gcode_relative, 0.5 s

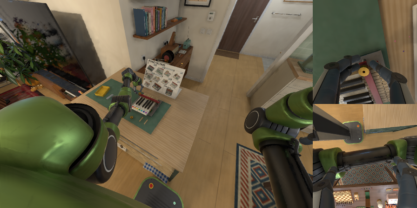R 271 -204 1447, 0 0 -100, 100 0 0, 126, tips 0 -75 146, 12 74 147, -12 74 147. L 693 584 974, -2 0 -100, 91 -41 -2, 21, tips 0 20 146, 12 -18 146, -12 -18 146. Base. Head 30 48. Camera 104 43 1663, 58 33 -75, 50 -87 0

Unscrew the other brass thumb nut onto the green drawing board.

T1 G91 G1 X-0.4 Y-0.9 Z0.0
T2 G91 G1 X-11.8 Y-15.3 Z0.4 A-0.6 B-1.0 C0.0 S20.9
T2 M100 (thumb) 0.0 0.9 0.6
T2 M100 (middle) 0.0 2.3 0.0
M100 (base) -0.2 0.2 0.0
